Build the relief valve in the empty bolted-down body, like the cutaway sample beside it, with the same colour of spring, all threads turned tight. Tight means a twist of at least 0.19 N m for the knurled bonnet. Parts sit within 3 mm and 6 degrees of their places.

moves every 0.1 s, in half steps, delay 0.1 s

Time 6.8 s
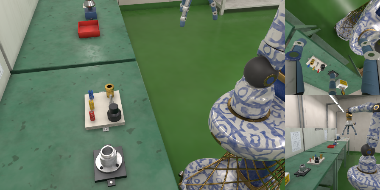C539 R549595481500600500539500408142t500418647i571541647m429541647e620543441

hold
R490502498t500506500i495497500m505497500
R477508494t500512500i490494500m510494500
R455516488t500511500i490494500m510494500
R434524482t500509499i491495499m509495499
R417530477t500506500i491495500m509495500
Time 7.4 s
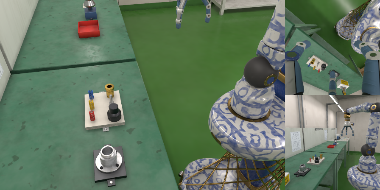C539 R541598478500600500539500408121t500431647i559534647m441534647e612542440

R407536476t500505500i490495500m510495500
R405538475t500506500i490494500m510494500
R403542475t500507500i490494500m510494500
R403542475t500508500i490494500m510494500
R405544475t500508500i490494500m510494500
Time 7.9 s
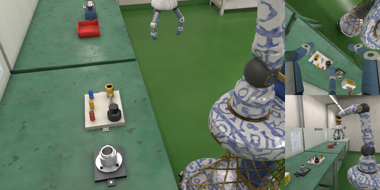C539 R516608472501600500539500408091t500442647i544526647m456526647e587543432

R405546475t500508500i496498500m504498500
R407548476t500508500i496497500m504497500
R409550476t500508500i497498500m503498500
R409552476t500501500i499499500m501499500
R412556479t500507499i489494498m511494498
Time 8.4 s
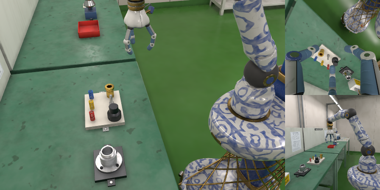C539 R492621465501600500539500408074t500453647i538521647m462521647e563552428

R414560479t500503500i499499500m501500500
R419564478t500505500
R422570480e432558494
R432574482m498501500
R446576486
